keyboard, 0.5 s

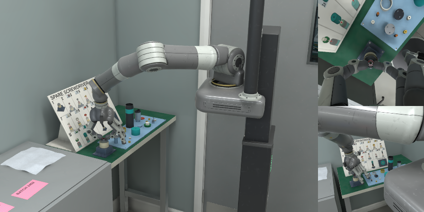R -261 827 1853, 1 99 15, 100 -2 8, 10, tips 0 -18 158, 30 94 176, 0 15 161, -30 94 176. Base. Camera 899, 0 34 94, 100 0 0

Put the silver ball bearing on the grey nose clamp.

> f7 x10 thumb 0 5 -4 index 0 1 0 middle 0 -8 -6
